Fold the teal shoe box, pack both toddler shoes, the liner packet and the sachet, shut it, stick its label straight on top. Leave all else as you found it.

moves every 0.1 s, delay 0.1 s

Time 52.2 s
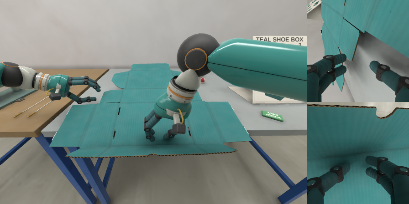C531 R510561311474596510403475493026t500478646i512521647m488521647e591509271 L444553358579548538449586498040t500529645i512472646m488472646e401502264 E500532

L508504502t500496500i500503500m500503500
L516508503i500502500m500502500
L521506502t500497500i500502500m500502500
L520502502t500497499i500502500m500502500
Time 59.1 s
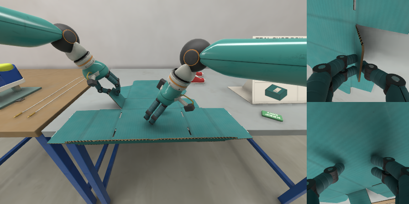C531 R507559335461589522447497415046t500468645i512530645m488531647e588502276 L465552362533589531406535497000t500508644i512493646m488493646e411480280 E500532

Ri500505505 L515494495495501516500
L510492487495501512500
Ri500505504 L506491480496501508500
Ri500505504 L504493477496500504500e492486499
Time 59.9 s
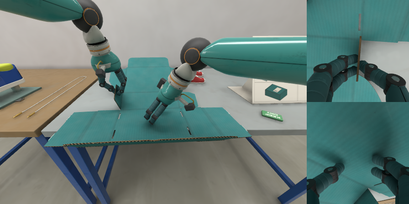C531 R507559335461589521447497415047t500468645i512532647m488531647e589502277 L471545352508597524400509497000t500508644i512494646m488494645e415469283 E500532

L502509476
L502514477497500500500
Ri500502503 L502517478496500500500
L502520480
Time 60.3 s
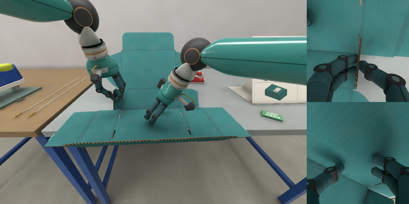C531 R507559335461589521447497415047t500468645i512532647m488531647e589502277 L472547341508597522400509498000t500508644i512494646m488494646e411469282 E500532

L502519485497500500500
Ri500502503 L501513492
L500507498
hold
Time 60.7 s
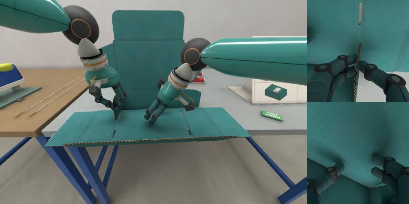C531 R507559335461589521447497415047t500468645i512532647m488531647e589502277 L473552334508598519400509498000t500508644i512493646m488493646e409471281 E500532

hold
Ri500501502 L503503502500493500500t500485493i500514493
L506502503500486499500t500487494i500512494m500512494
L507502503500484499500t500488494i500511494e508498504
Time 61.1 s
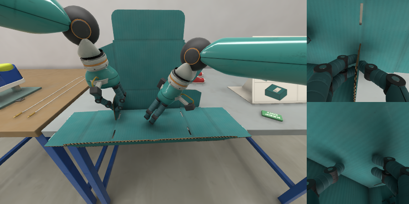C531 R507559335461589521447497415047t500468645i512532647m488531647e589502277 L473552334508598520401509493000t500508644i512493646m488493646e410471281 E500532

L507501503501483500500t500489495i500510495m500511495
L508501503501483500500t500490495m500511495
Ri500500503 L508501503501483499500t500491496i500509495m500511495
L508501504502483499500
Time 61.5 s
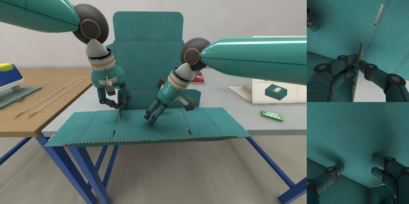C531 R507559335461589521447497415047t500468645i512532646m488531647e589502277 L476551335503597524405510470000t500508644i512494646m488492646e414471283 E500532

L508502505502483499500i500508496m500511495
L509502506501483499500
Ri500499503 L508503505501484499500t500492497
L506510504501489499500i500507497
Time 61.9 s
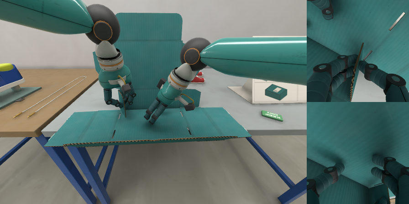C531 R507559335461589521447497415047t500468645i512532646m488531647e589502277 L479551337498596527416513447000t500508644i512494646m488492646e419472285 E500532

L503518502500495500500
R500515501502501498500 L499525501
R501513501i500499502 L496529502i500509496m500510496
R503504501 L496525504
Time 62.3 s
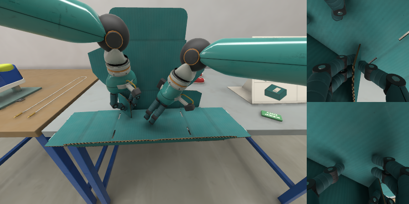C531 R507559335461589522447497415047t500468645i512531647m488531647e588502277 L482555337496596528422514439000t500508644i512492646m488493645e422476286 E500532

R507493502502500498500 L497521502
R515481503501501499500 L498517501
R522472504500503501500i500499499 L498515500500500500500
R530477505498505501500i500500498 L498515499t500490496m500507498
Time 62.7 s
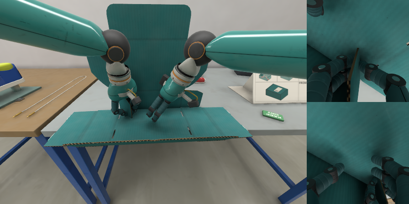C531 R510554335462590523447499415047t500468645i512531649m488531647e592500276 L482561338496596528422514439000t500508644i512493646m488494645e423479285 E500532

R536484508497507502500
R539486509496508502500
R540486509496508502500
R539485509496507502500
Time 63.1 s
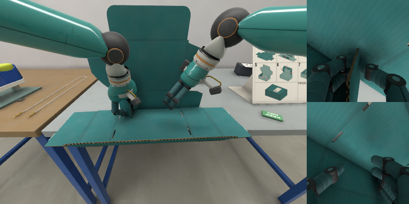C531 R526545337462590523439494421046t500468645i512531647m488531647e603495274 L482561338496596528422515439000t500508644i512493645m488494646e423480285 E500532

R539486509496507502500
R539486509496508502500
R537487508496508501500e517486492
R523492506498505501500
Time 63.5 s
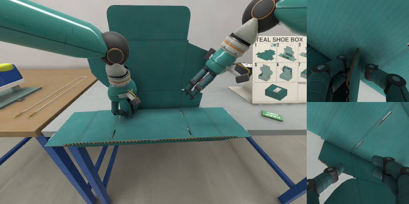C531 R543538341462590523430488429046t500468645i512531647m488531647e612490270 L482561338496596528422515439000t500508644i512492645m488494646e423480285 E500532

hold
hold
hold
hold
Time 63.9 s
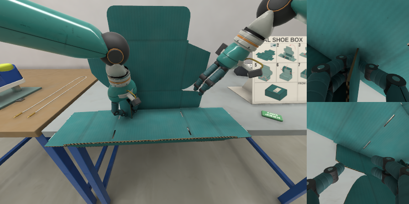C531 R549536342462589523427486433046t500468645i512531647m488531647e615488268 L482561338496596528422515439000t500508644i512492645m488494646e423480285 E500532

hold
hold
R500502503
hold
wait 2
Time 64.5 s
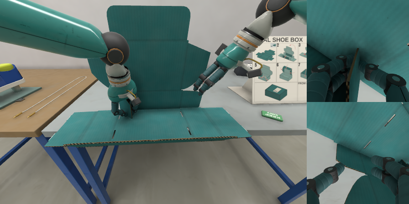C531 R549536342462590523428486432046t500468645i512531647m488531647e615488269 L482561338496596528422515439000t500508644i512492645m488494646e423480285 E500532

L499515499
Lt500491496i500508498m500507497
L499516499t500492496m500506497
Lt500492497i500507498
hold
L498516499
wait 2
R508511511
R515520520
R512524522499499500500
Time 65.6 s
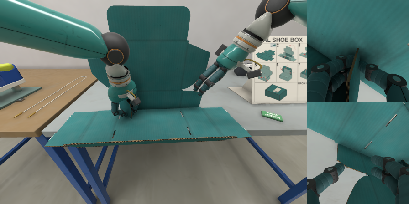C531 R550538344462590523428486432046t500468645i512531647m488531647e614489269 L482562338496596528422515439000t500508643i512492645m488494645e423480285 E500532

R506522521499498500500 Lt500492497
R496519517500496502500
R487516511500495504500
R480512504499494505500
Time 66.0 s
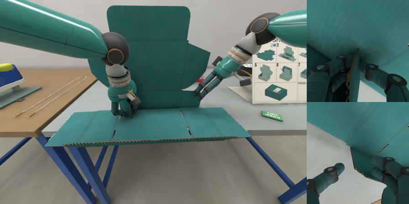C531 R553547352459589520430484430046t500468645i512531647m488531647e607492272 L482562338496596528422515439000t500508643i512492645m488494645e423480285 E500532

R476508497499493506500
R482504486500497505500
R491502477501503504500
R493501474501506503500
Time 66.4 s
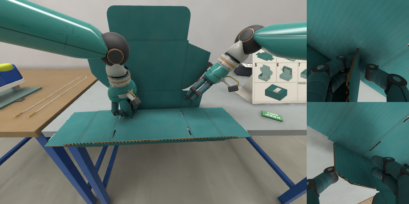C531 R544550351451586516438479425046t500468645i512531647m488531647e604496273 L482562338496596528422515439000t500508643i512492645m488494645e423480285 E500532

R488501475500507502500
R483501478500507502500
R478501482500506502500t500502500
R475502487500505502500t500503500
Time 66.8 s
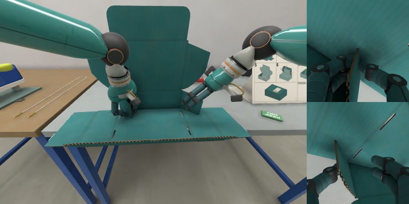C531 R539550338450584523431478431048t500466646i512531647m488531647e612500265 L481562338496596528422515439000t500508643i512493645m488494645e423480285 E500532

R473501492501504503500
R472501499501504504500e491506504
R470502504502504506500t500505499
R469501509504503510500t500508499
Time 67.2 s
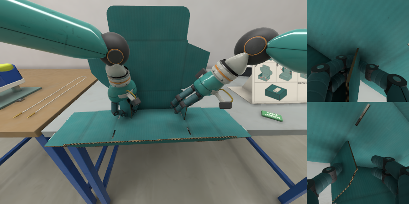C531 R530550334449582527427476436050t500464646i512531647m488531647e610502265 L481562338496596528422515439000t500508643i512493644m488494645e423480285 E500532

R467502513505502511500t500514499
R470503513505501509500t500520499
R487503514505502504500t500513499 L504516496
R500501506502500500500
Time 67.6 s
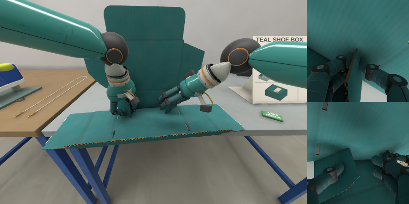C531 R518550339442573537426472439045t500469645i512531647m488531647e605508265 L481561339496596528423515438000t500508643i512492644m488495645e423480285 E500532

R509501498499499497500
R518501493497498493500t500500499
R527502491496497489500t500498500
R534501496497497490500t500496501
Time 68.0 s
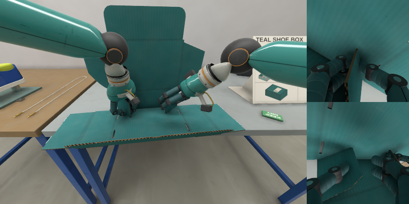C531 R521550338445575537425475439038t500476644i512531647m488531647e606506265 L480561339495596528423515438000t500509643i512492644m488495645e423480285 E500532

R537499502498499494500t500494501
R531486504498502501500t500494501
R521473503497505507500
R514467502495507511500
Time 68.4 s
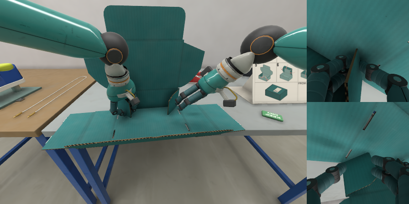C531 R535547338451581534424479439044t500470645i512531647m488531647e614500263 L480561339495596528423515438000t500509643i512492644m488495645e423480285 E500532

R510468499494508512500
R509479495491510509500
R509491490489512505500
R509496488488513504500
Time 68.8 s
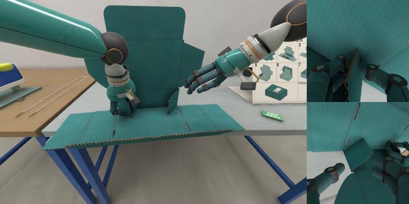C531 R540535337444576534422464449046t500468645i512531647m488531647e620496259 L480561339495596528423515438000t500509643i512492644m488495645e423480285 E500532

R510498488488514504500
R510498488488513504500
R510498488488513504500
R510498488488513504500
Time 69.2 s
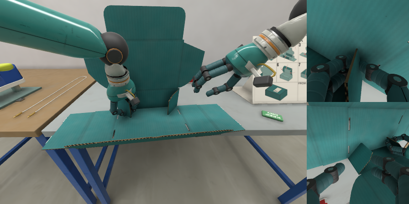C531 R544532331446578531416452474046t500468645i512531647m488531647e625494256 L480561339495596528423515438000t500509643i512492644m488495645e423480285 E500532

R510498488488513504500
R511499486489513504500
R510500484490511503500
R507501491493507502500
